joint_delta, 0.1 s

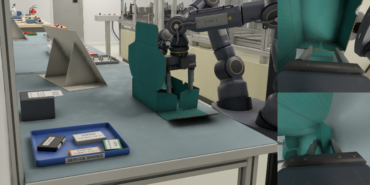R joints 1 12 4 113 8 25 -1, 499 -148 59, 51 40 -77, 0 -89 -46, 47. L joints -11 31 19 81 -26 83 -54, 469 86 88, -6 0 -100, -100 -1 6, 77. Torso joints 389. Base. Camera 1065 1224 397, -35 -90 -25, -93 36 0

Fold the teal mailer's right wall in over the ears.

R373514408494309508672490 L504506498507500492498501 T499 B500500500
